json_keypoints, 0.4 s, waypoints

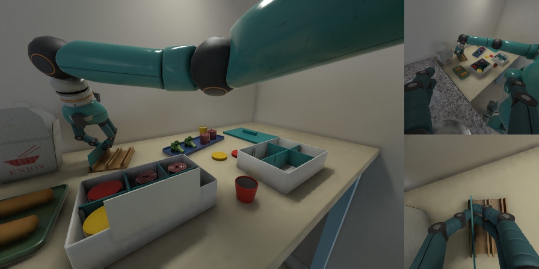R 664 -138 48, 39 -21 -90, -50 -86 -1, 0, tips 0 -7 145, 12 8 146, -12 8 146. L 274 269 389, 44 -78 -44, -84 -53 9, 126, tips 0 75 145, 12 -74 147, -12 -74 147. Base. Head -46 17. Camera 173 -67 199, 67 -69 -30, -72 -70 0
{"right": {"points": [616.7, -112.7, 155.0, 668.7, -129.6, 47.7, 658.7, -146.9, 47.4], "thumb": [0.0, -7.4, 145.3], "index": [11.5, 7.9, 146.3], "middle": [-11.5, 7.7, 146.3]}, "left": {"points": [221.2, 363.0, 442.3, 212.8, 230.6, 396.0, 335.8, 308.2, 382.5], "thumb": [0.0, 75.1, 145.4], "index": [11.5, -74.1, 146.5], "middle": [-11.5, -74.1, 146.5]}, "base": [0.0, 0.0, 0.000], "head": [-0.801, 0.300]}

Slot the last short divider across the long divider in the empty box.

{"right": {"points": [616.7, -112.8, 158.0, 668.8, -129.8, 50.8, 658.7, -147.1, 50.5], "thumb": [0.0, 13.7, 132.9], "index": [11.5, -8.5, 137.8], "middle": [-11.5, -8.6, 137.9]}, "left": {"points": [221.0, 363.0, 442.5, 212.6, 230.6, 396.2, 335.7, 308.2, 382.6]}, "base": [-0.1, -0.1, 0.000]}
